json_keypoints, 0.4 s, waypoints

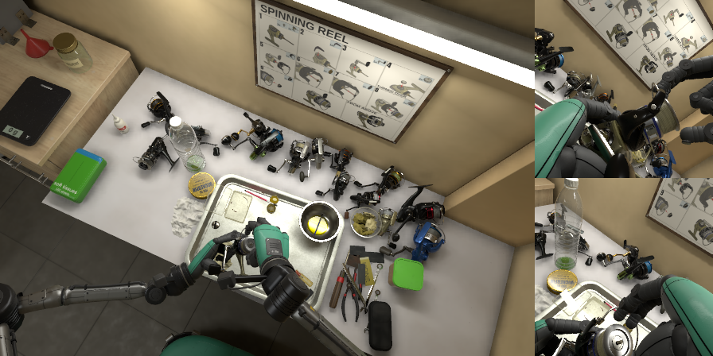R 522 5 247, -4 34 -94, 96 26 6, 43, tips 15 18 124, 25 75 125, 6 76 125, -10 42 56, -22 42 51. L 497 15 173, 20 -98 -5, -98 -20 -1, 75, tips 15 -1 125, 23 -94 125, 6 -88 125, -10 -43 55, -22 -42 51. Base. Camera 399 -78 1039, 34 12 -93, 35 -94 0
{"right": {"points": [526.9, -36.0, 360.2, 492.2, -3.3, 245.7, 552.6, 13.0, 249.2], "thumb": [15.0, 17.8, 124.3], "index": [24.6, 74.8, 125.3], "middle": [6.1, 76.1, 125.5], "ring": [-10.4, 42.4, 56.3], "little": [-21.9, 41.5, 51.2]}, "left": {"points": [472.8, 132.3, 179.6, 450.2, 5.3, 172.9, 543.4, 24.4, 173.9], "thumb": [14.5, -1.1, 124.7], "index": [23.3, -94.2, 125.1], "middle": [5.8, -88.3, 125.1], "ring": [-9.6, -42.7, 54.6], "little": [-21.8, -41.9, 50.5]}, "base": [0.0, 0.0, 0.000]}

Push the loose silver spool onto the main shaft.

{"right": {"points": [529.9, -48.8, 390.6, 494.9, -16.2, 276.2, 555.7, 0.1, 279.6], "thumb": [15.1, 17.4, 124.3], "index": [23.6, 75.5, 125.4], "middle": [6.1, 75.9, 125.5], "ring": [-10.3, 40.3, 62.4], "little": [-21.1, 39.4, 57.8]}, "left": {"points": [471.6, 132.4, 179.2, 457.5, 6.8, 173.2, 535.7, 23.5, 174.1], "thumb": [19.0, -39.8, 121.7], "index": [21.2, -64.5, 124.2], "middle": [5.2, -80.2, 124.9], "ring": [-10.0, -42.8, 55.6], "little": [-21.5, -41.9, 50.6]}, "base": [0.3, -0.3, 0.000]}
